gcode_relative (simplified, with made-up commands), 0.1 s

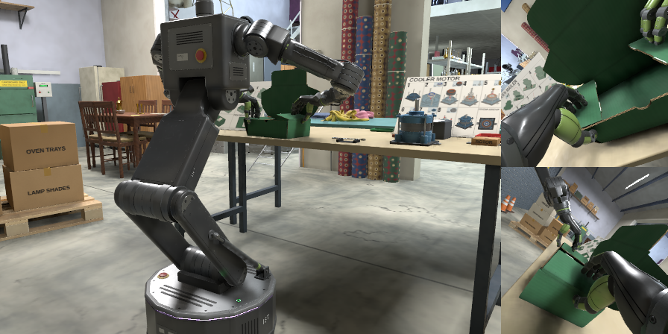R 463 -157 874, 14 56 -81, 19 79 58, 47, tips 15 15 124, 21 78 125, 4 78 125, -12 78 121, -27 79 109. L 449 72 863, 30 -1 -95, -95 8 -30, 53, tips 15 -13 124, 21 -80 125, 3 -82 124, -13 -77 121, -27 -78 110. Base. Camera -1125 -916 968, 83 53 -18, 54 -84 -1

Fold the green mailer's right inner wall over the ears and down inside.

T1 G91 G1 X0.0 Y0.0 Z0.0 A0.0 B0.0 C0.0 S39.4
T1 M100 (thumb) 0.0 3.6 0.0
T1 M100 (index) -0.1 -1.7 0.0
T1 M100 (middle) 0.9 -0.8 -0.5
T1 M100 (ring) 0.0 -1.0 0.0
T2 G91 G1 X0.0 Y0.0 Z0.0 A0.0 B0.0 C0.0 S50.2
